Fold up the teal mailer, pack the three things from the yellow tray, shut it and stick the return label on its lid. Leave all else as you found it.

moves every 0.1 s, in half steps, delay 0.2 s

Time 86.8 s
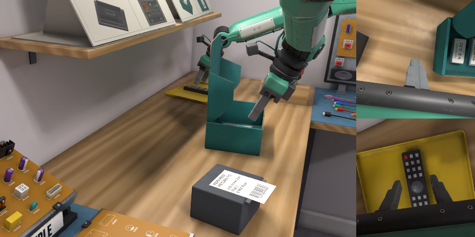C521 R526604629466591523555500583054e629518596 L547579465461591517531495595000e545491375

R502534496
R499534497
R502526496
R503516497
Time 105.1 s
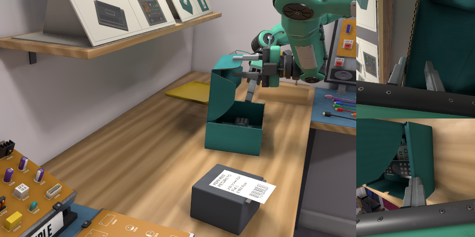C521 R560594544474580446513558580000e655516604 L540560518404510525510599498040e558505435

L487536500496500485500e494518484
L488524501499500488500
L494506499498500490500
L506464496493498473500
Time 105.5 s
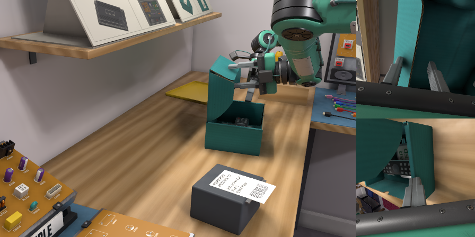C521 R560594544474580446513558580000e655516604 L539567518405520525519598495046e556513431

L519422491486498449512
L532410488483500431500e472434450
Re492502498 L538422489481500421500e479446455
L522428495478500418500
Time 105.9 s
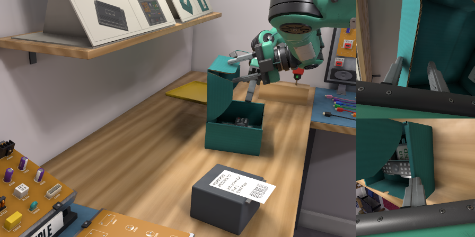C521 R560594544474580446513559580000e655516604 L540560517411539523538592490046e553507426

L497432501478502418516
L457454511481502425500
L428486518483500435500
L416504521486498445500
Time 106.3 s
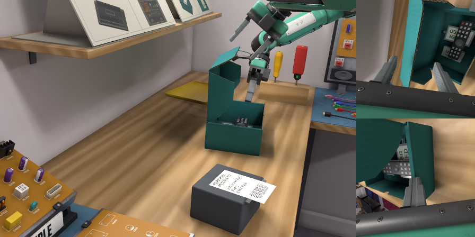C521 R560594544474580446513558580000e655516604 L545545516448584513581554479074e550499419

L443506514492500465500
hold
L498502499500500500500
hold
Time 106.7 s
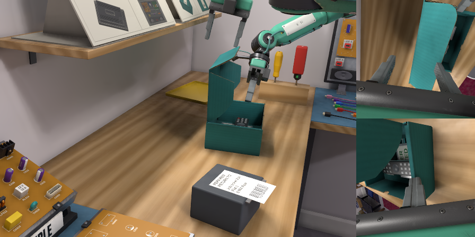C521 R560594544474580446513559580000e655516604 L531543520485599504596516475074e553501426

hold
hold
L496536498497500488500
L492566498494498475500
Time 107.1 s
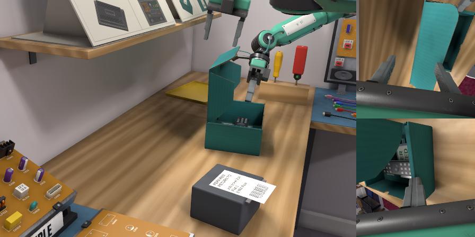C521 R560594544474580446513558580000e655516604 L530543520485599504596515475074e553501427

L492574498494498475500
L497562501498500486493
L503550497
L511540496500500504479
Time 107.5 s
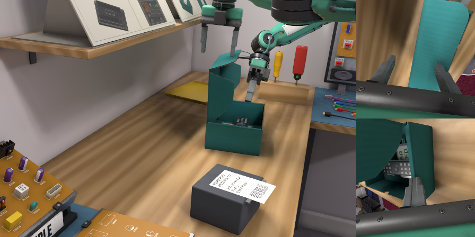C521 R560594544474580446513559580000e655516604 L529552520498600501597502475074e555507430

L526532492502500514500e488506473
L543530489505500522492e482508457
L556530484508500530500
L565534483508500535500
